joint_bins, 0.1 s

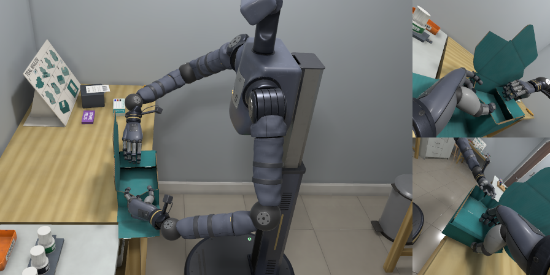R joints 44 38 -64 89 98 -54 -63, 477 -73 872, 0 21 -98, -2 98 21, 57, tips 15 11 124, 21 82 126, 4 83 126, -13 83 121, -28 86 109. L joints -4 31 -19 85 140 -38 -34, 462 138 873, 6 -99 -10, -100 -5 -6, 38, tips 26 -11 125, 18 -83 126, 6 -43 73, -10 -41 65, -22 -39 58. Torso joints 772. Base. Camera 396 1326 1880, -11 -83 -54, -99 9 7

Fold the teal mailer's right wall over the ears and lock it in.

127 128 128 127 128 128 127 151 128 128 128 128 128 128 128 128 128 128 128 128 128 128 128 128 128 128 128 128 128 128 110 128 128 128 128 128 128 128 128 128 128 128 128 128 128 128 128 128 128 128
